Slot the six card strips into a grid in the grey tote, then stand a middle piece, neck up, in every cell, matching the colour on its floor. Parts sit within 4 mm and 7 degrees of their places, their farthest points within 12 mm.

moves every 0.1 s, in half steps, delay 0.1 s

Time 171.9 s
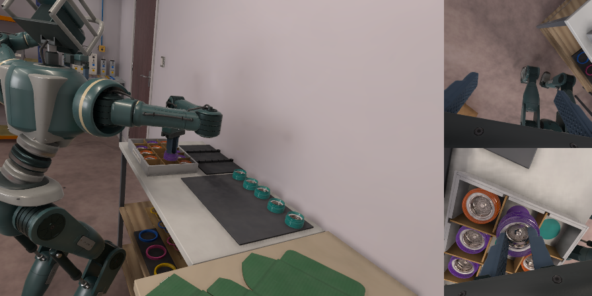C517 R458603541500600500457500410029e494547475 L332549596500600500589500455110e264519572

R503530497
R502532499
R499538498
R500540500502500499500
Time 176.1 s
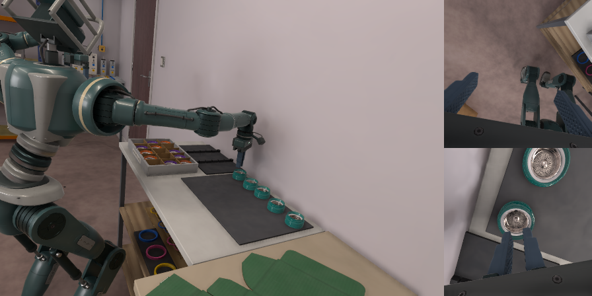C517 R534609545500600500457500410016e493550482 L332549596500600500590500455110e264518572

R509530498
R502526499
R500522500500500500518
R500514500
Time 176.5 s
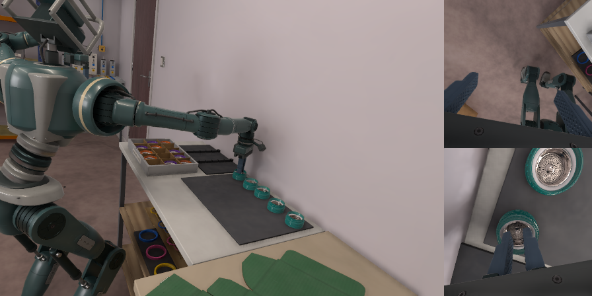C517 R536615545500600500457500410020e493552483 L332549596500600500589500455110e264518572

R500508500
hold
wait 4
R500484500
R498458501
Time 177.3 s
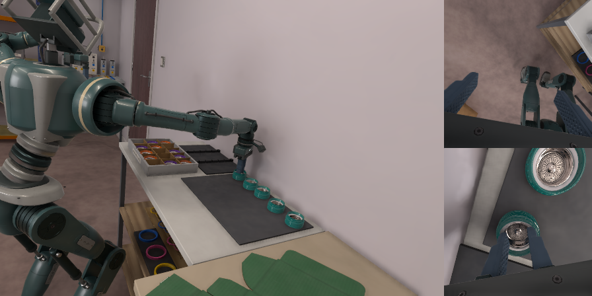C517 R535615545500600501457500410027e493552483 L332549596500600500589500455110e264518572

R489426506
R474414516
R447436533
R422468547
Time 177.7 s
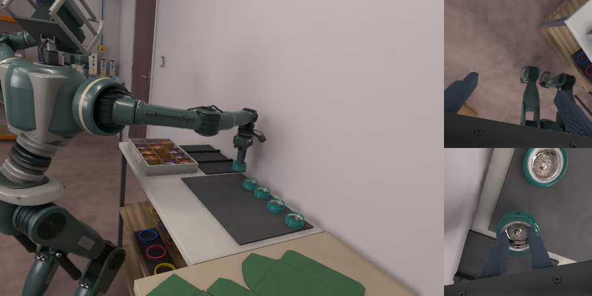C517 R532600547500600501457501410027e493546482 L332549596500600500590500455110e264518572

R408490552
R405498555e497492521 Le502500499
R405502555
R407500554
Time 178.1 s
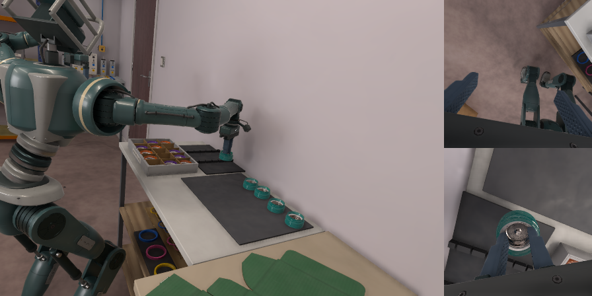C517 R513598558500600500457500410028e492545486 L332549596500600500590500455110e264518572

R407500554
R405500555
R405500555
R405500555
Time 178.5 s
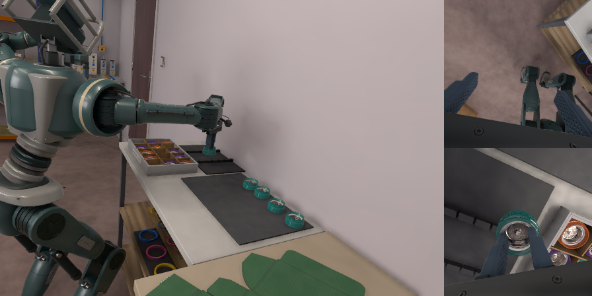C517 R493598570500600500457500410028e490546495 L332549596500600500589500455110e264518572

R407500554
R407498557
R405498555
R405500555
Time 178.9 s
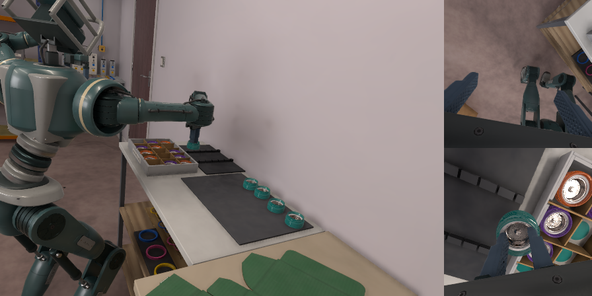C517 R473598581500600500457500410028e484546508 L332549596500600500589500455110e264518572

R410500554e457494564
R414502550e456492557
R428504542
R447510531
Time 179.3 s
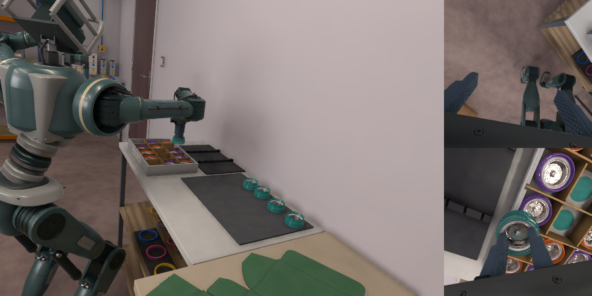C517 R454598592500600500457500410028e475545520 L332549596500600500590500455110e264519572

R468516518
R482522510
R493516504
hold
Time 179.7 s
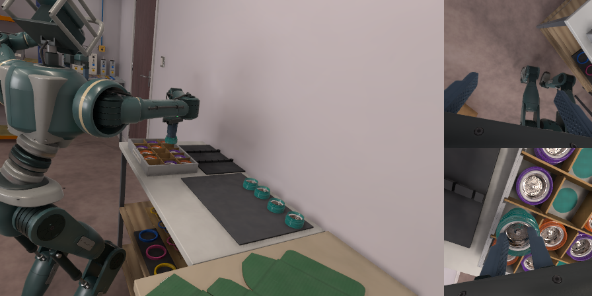C517 R448602595500600500457500410028e472547524 L332549596500600500589500455110e265519572

hold
hold
R500510503
R500522503
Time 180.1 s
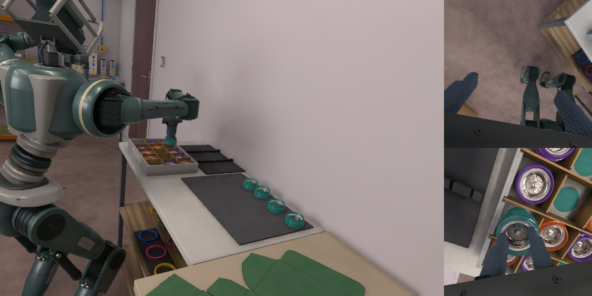C517 R448602596500600500457500410028e472547524 L332549596500600500589500455110e265519572

R500530503
R500532500
R500536500
R500542500
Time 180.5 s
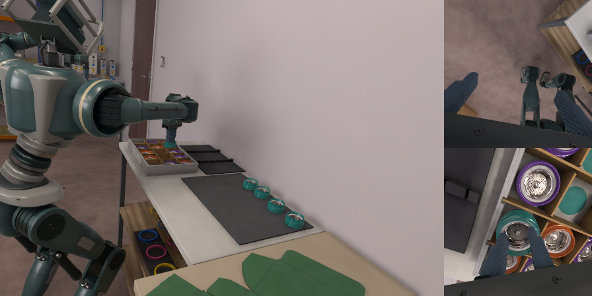C517 R448609596500600500457500410028e472550524 L332549596500600500589500455110e265519572

R500540500
R500530500
R500516500
hold
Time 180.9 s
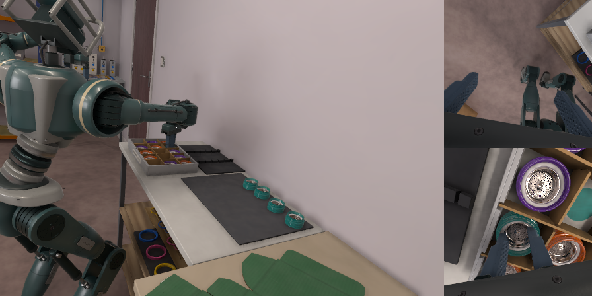C517 R448615596500600500457500410027e471553524 L332549596500600500589500455110e265519572

hold
hold
R500508500500500500495
hold
hold
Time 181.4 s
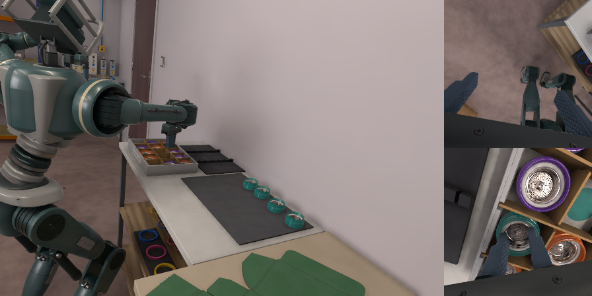C517 R448615596500600500457500410022e471553524 L332549596500600500589500455110e264519572

hold
R499506498
R499492498
R499476498500500500493
R503452497
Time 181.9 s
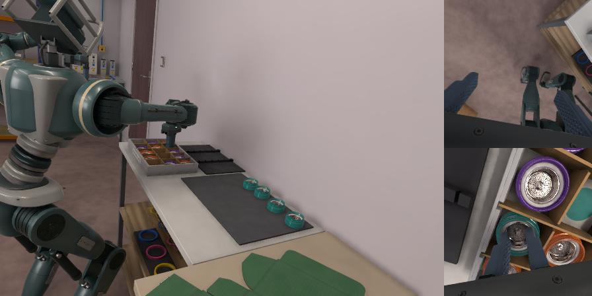C517 R448613596500600500457500410021e471552524 L332549596500600500590500455110e265519572

R514442491
R543450470
R572466446
R590482433
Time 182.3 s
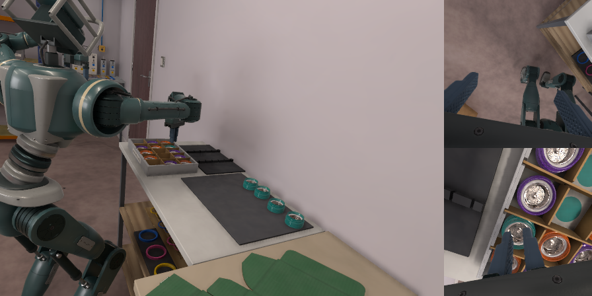C517 R456603590500600500457500410015e478547517 L332549596500600500590500455110e264519572

R593492431
R593498431
R593500431
R593502431
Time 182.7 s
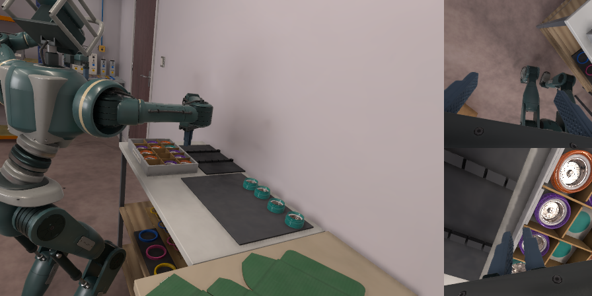C517 R476602575500600501457501410015e488547500 L332549596500600500589500455110e264519572

R593502431
R592502429
R592502429
R593502431e514496439
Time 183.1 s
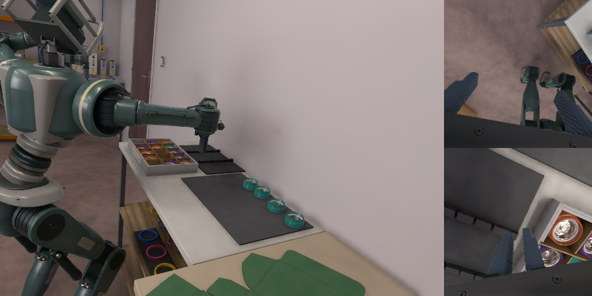C517 R495602561500600501457500410015e493548485 L332549596500600500589500455110e264519572

R594500432e511494441
R593500431e508496447
R592502429e504500452
R593500431e502500462
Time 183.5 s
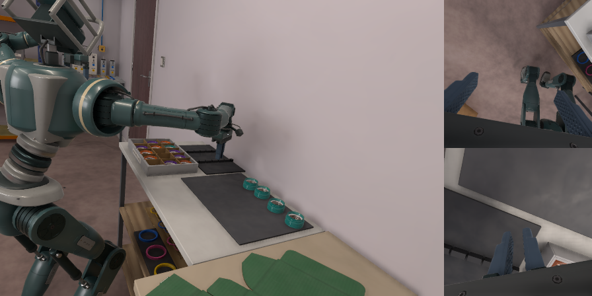C517 R515602546500600501457500410015e494547473 L332549596500600500590500455110e264518572

R593500431499498498500e500500469
R592500432e501500476
R587502433e500500484
R575506443
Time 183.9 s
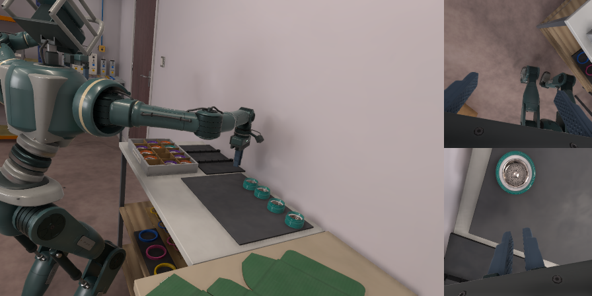C517 R534602532500600500458500409015e494547468 L332549596500600500589500455110e264518572

R561510455500500500500
R543516470
R523518484
R508514494
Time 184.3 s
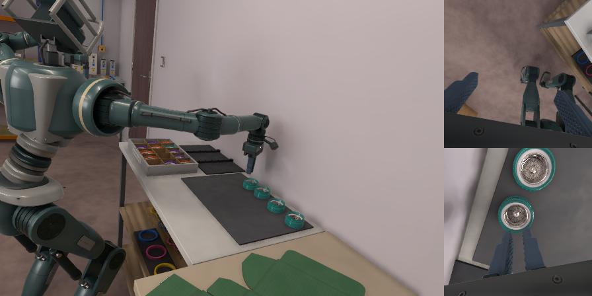C517 R544605525500600500458500409015e494548468 L332549596500600500589500455110e264518572

hold
R500500500
hold
R503502500
R509514498
R513528494
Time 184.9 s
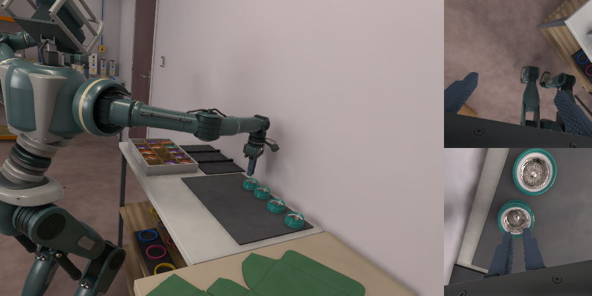C517 R544607524500600500458500409015e494548468 L332549596500600500590500455110e264518572

R512534495
R507532496
R504526499
R502522499500500500518
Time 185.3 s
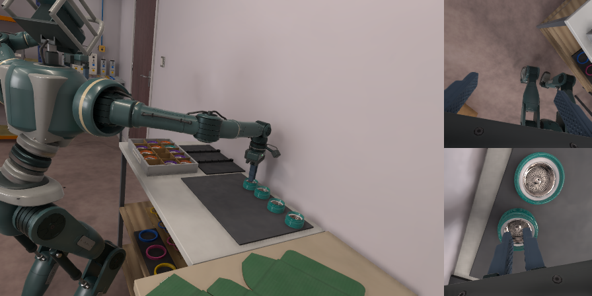C517 R546613524500600500458500409015e494551470 L332549596500600500589500455110e264518572

R501514502
R501508502
hold
hold
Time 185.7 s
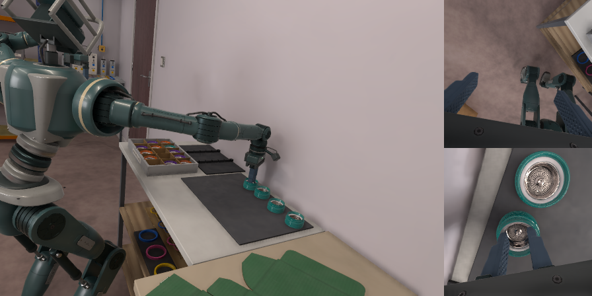C517 R547615524500600501458501409027e494551470 L331549596500600500589500455110e264518572

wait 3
R500482500
R497454500
R485424507
R467414517
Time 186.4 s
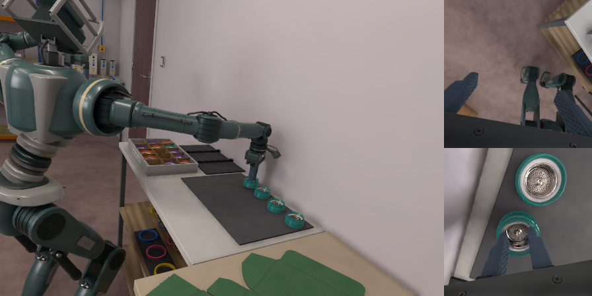C517 R546609524500600500458500409027e494549469 L332549596500600500590500455110e264518572

R439438533
R415472545
R402494550
R398500553e501494502 Le499500498
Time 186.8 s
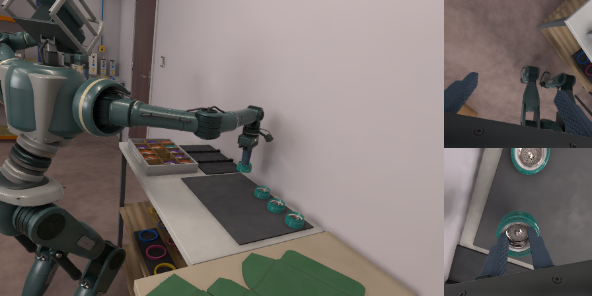C517 R532598531500600500458500409028e494546465 L332549596500600500590500455110e264518572

R398502553
R398500553
R398500553
R400500552
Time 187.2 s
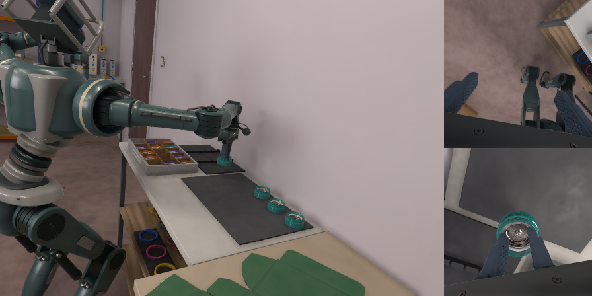C517 R511598542500600500458500409028e494546469 L332549596500600500590500455110e264518572

R398500553
R398500553
R398500553e493494555
R398500553
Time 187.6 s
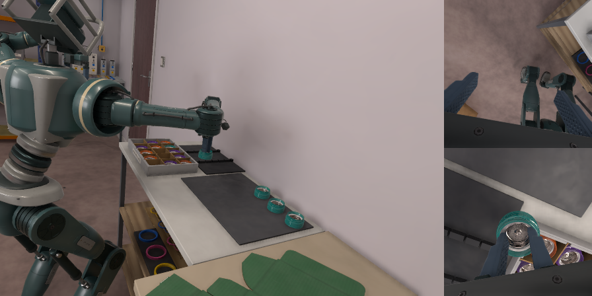C517 R489598553500600500458500409028e494546479 L332549596500600500590500455110e264518572

R398498553
R400500552
R400500552
R400500552
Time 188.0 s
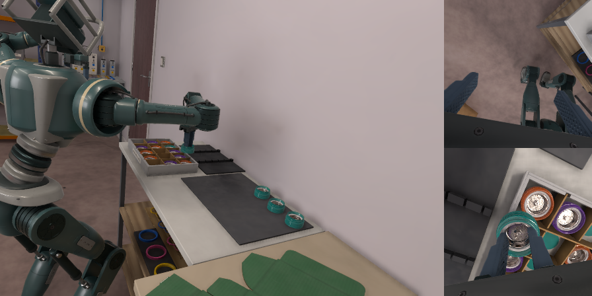C517 R468598564500600500458500409028e490545494 L332549596500600500590500455110e264518572

R400498552
R400498552e461494579
R400500552e456492578 Le500504503
R400500552
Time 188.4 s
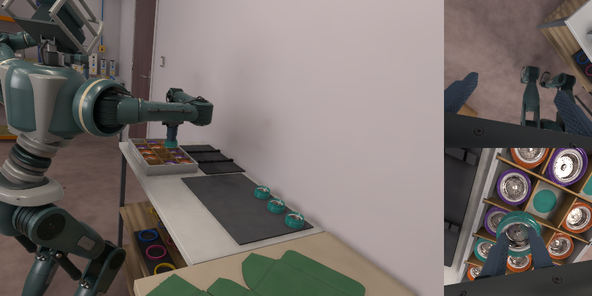C517 R447598575500600499458499409028e482545511 L332549596500600500589500455110e264518572

R400500552
R400498552
R400500552
R405500548
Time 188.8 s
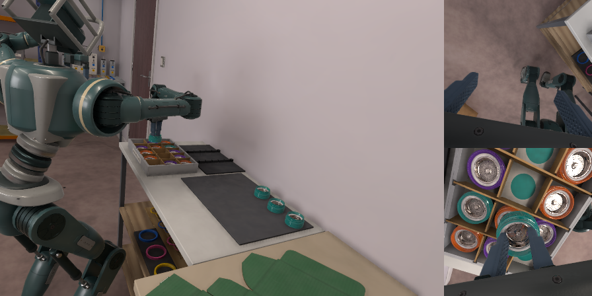C517 R426598585500600499458499409028e469545527 L332549596500600500590500455110e264519572

R421504539
R440510531
R463518521
R481522511
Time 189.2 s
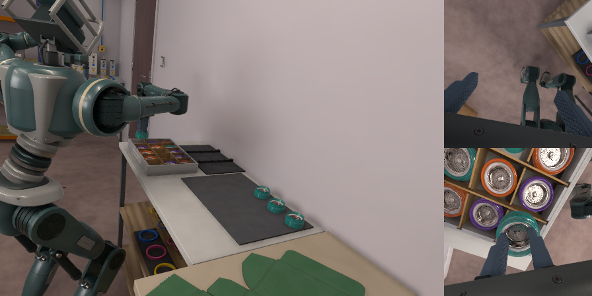C517 R410599593500600499458499409028e457546535 L332549596500600500589500455110e264519572

R493514504
hold
R500500500
hold
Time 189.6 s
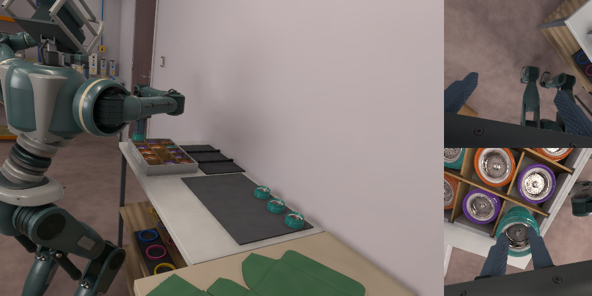C517 R409602594500600500458500409028e457547536 L332549596500600500589500455110e264519572

hold
hold
R500512497
R500524497
R500530497
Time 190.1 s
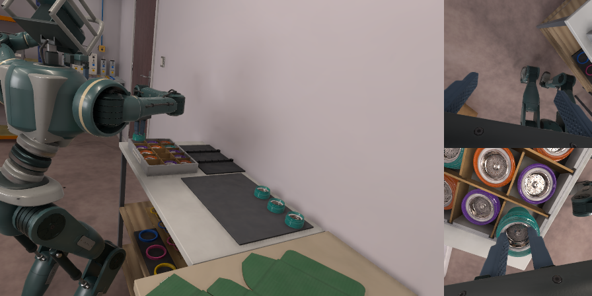C517 R409604594500600500458499409028e457548536 L332549596500600500589500455110e264519572

R500530500
R500536500
R500542500
R500540500
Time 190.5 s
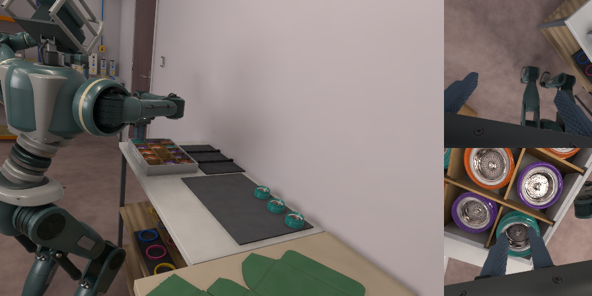C517 R409612594500600500458499409028e457552535 L332549596500600500590500455110e264519572

R500532500
R500516500
hold
hold
hold
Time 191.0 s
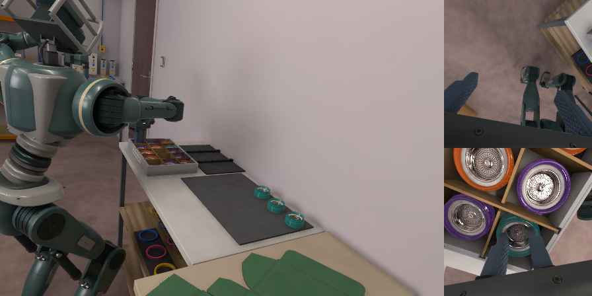C517 R409615594500600500458500409027e457553535 L332549596500600500589500455110e264519572

R500508500500500500495
hold
R500508500500500500495
hold
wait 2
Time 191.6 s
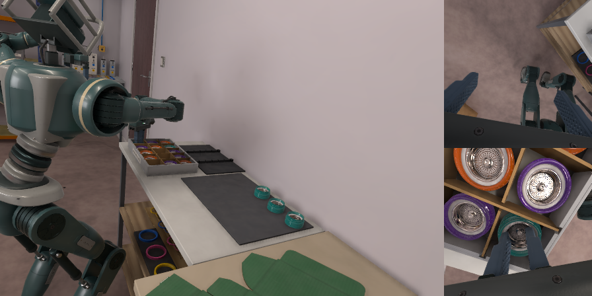C517 R409615594499600500458500409022e457553535 L332549596500600500590500455110e264519572

R500500500
R500486500
R502464499500500500493
R506444498
R528444484
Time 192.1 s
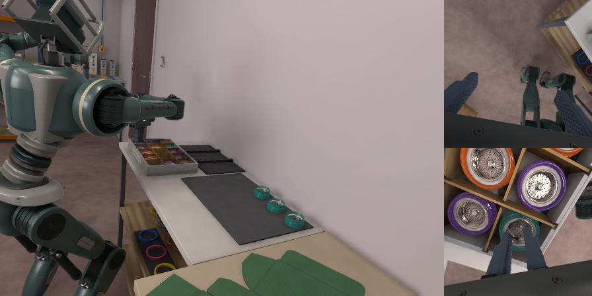C517 R409608594500600500458500409015e457550535 L332549596500600500590500455110e264519572

R563458463
R589474447
R599488441
R601496440
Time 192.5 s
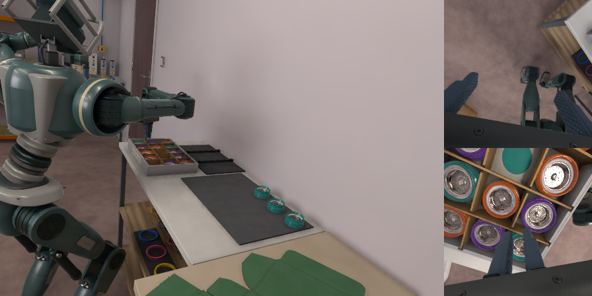C517 R425602584500600501458500409015e472547524 L332549596500600500589500455110e264519572

R601500440
R601502440
R601502440e555496416
R599500441e544492415
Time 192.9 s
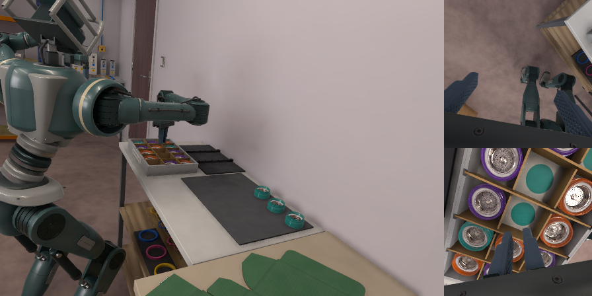C517 R447602572499600500458500409015e485547506 L332549596500600500589500455110e264519572

R599500441499502498500
R599502441
R602500441
R601500443
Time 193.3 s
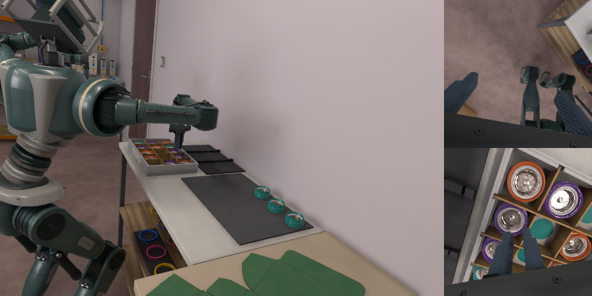C517 R467602559500600500458500409015e492546488 L332549596500600500589500455110e264519572

R601500440
R599502441
R599502441
R599502441
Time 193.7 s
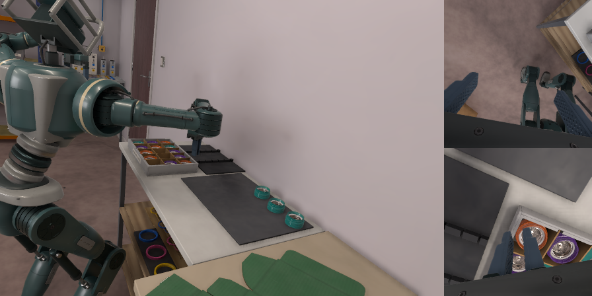C517 R489602547500600500458500409015e494547471 L332549596500600500589500455110e264519572

R601500440
R601500440
R599500441
R599500441
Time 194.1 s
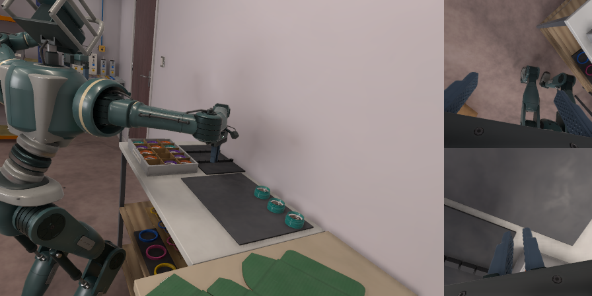C517 R510602535500600500458500409015e494548460 L332549596500600500589500455110e264519572

R599500441e498494476
R601502440e499494483
R601502443500500500500e501498492
R599502441e501502502
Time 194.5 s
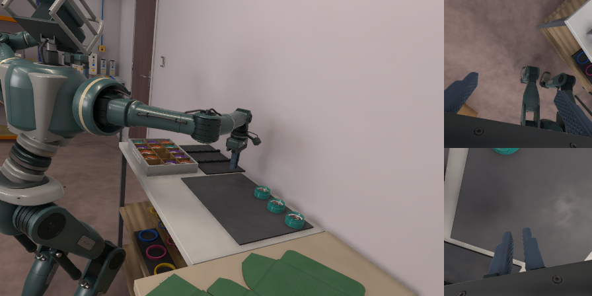C517 R531603522499600500457500409015e493547456 L332549596500600500590500455110e264519572

R598498442e505500512
R589500447e504500520
R574506457e505502527
R554514471e503504526
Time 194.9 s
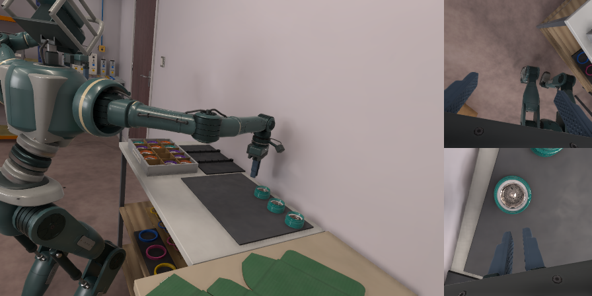C517 R549603511499600501457500409015e494547460 L332549596500600500590500455110e264519572

R534518482e504504520
R518516493
R506508498
hold
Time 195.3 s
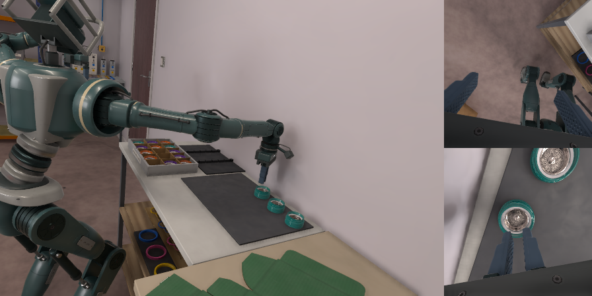C517 R554606509500600500458500409015e494548463 L332549596500600500589500455110e264519572

R500500500
hold
R504508499
R510522497
R513532494
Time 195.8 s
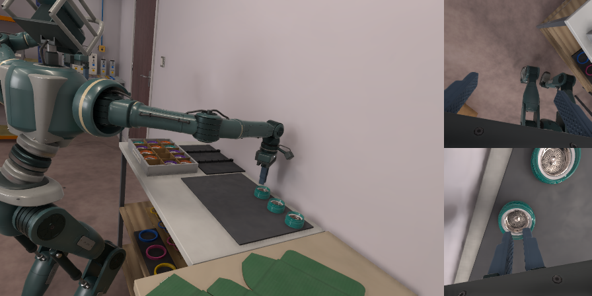C517 R555608508500600500458500409015e494549464 L332549596500600500589500455110e264519572

R511532494
R506528495
R503524500
R501520502500500500518
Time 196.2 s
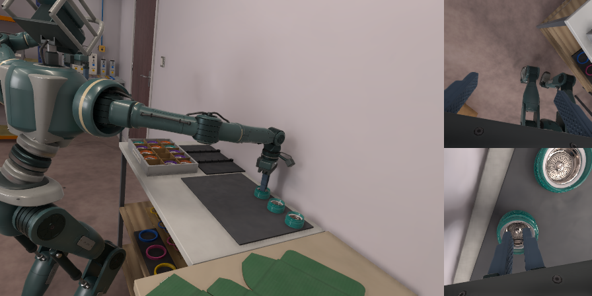C517 R557614507500600500458500409015e494551466 L332549596500600500589500455110e264519572

R500510500
R500508500
hold
hold
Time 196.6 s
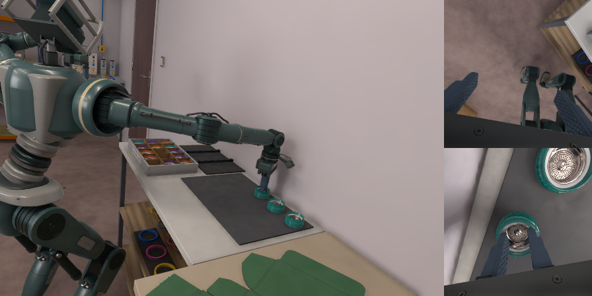C517 R557615508500600501458501409027e494551467 L331549596500600500589500455110e264519572

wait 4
R502504499
R502482499
R497454500
R484424508
R466414518
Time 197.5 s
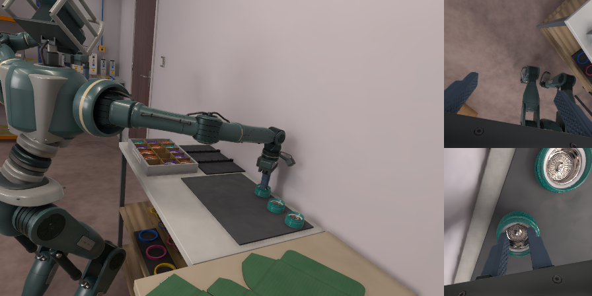C517 R556609508500600500458500409027e494548464 L332549596500600500589500455110e265519572

R438440535
R415474547
R401494556
R399498557
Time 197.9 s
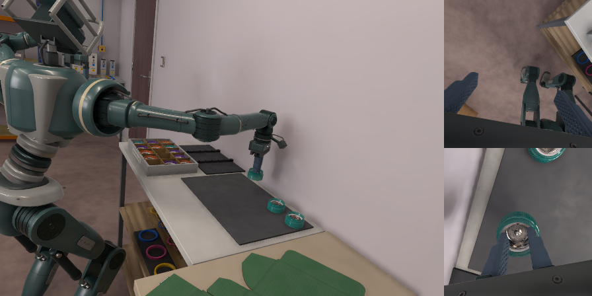C517 R542598515500600500458500409027e493546457 L332549596500600500590500455110e265519572

R399502557
R398502556
R397502557e503494513
R399500557e504492523 Le499496498
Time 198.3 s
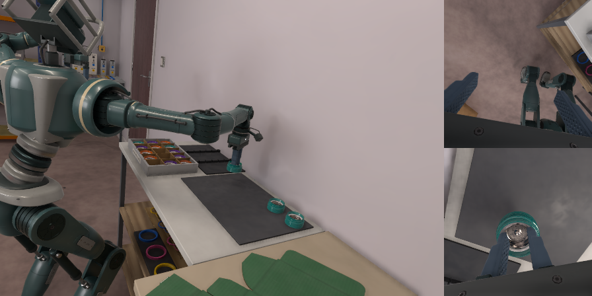C517 R521598527500600500458500409027e493546457 L332549596500600500589500455110e264518572

R399500557
R399500557
R400500555
R400500555
